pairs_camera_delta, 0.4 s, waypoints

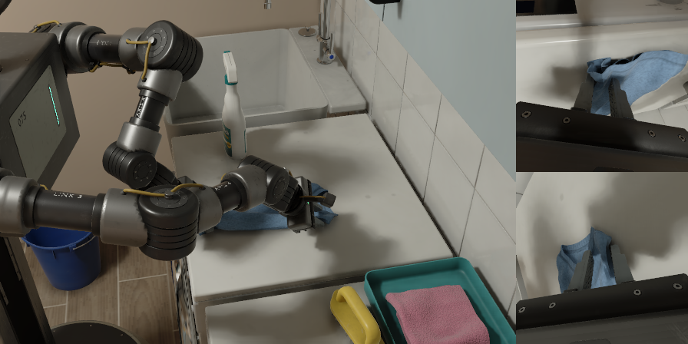R 136 101 1457, 48 31 82, 6 92 -39, 27. L -115 114 1455, 49 46 74, -6 -83 55, 23. Base. Camera 995, -3 -80 -61

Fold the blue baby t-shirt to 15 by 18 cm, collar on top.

R: position x=-1 y=-25 z=-27 rotation rx=+0.0 ry=-0.2 rz=-0.2 grip=+4 | L: position x=-1 y=-30 z=-20 rotation rx=-6.3 ry=+0.3 rz=-0.5 grip=+11 | base forward=+0 left=+0 turn_left=+0.0
